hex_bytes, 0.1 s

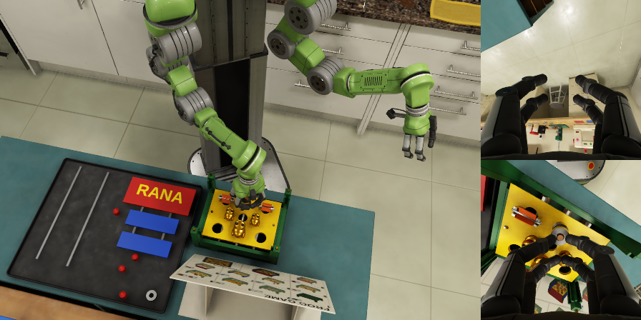R 22 1242 582, 0 100 -4, 96 1 29, 13, tips 19 -14 147, 18 15 147, -18 7 144, -18 -7 144. L 539 1107 691, 31 90 -29, 59 5 81, 43, tips 18 30 146, 18 -29 146, -18 -30 146, -18 29 146. Base. Camera 1363, 0 86 51, 100 0 0

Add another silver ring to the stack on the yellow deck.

809800849800800800FFD8007F180380080C8028008168038007EB802800800800800800800A8A800800800800800800800800800800800800800800800
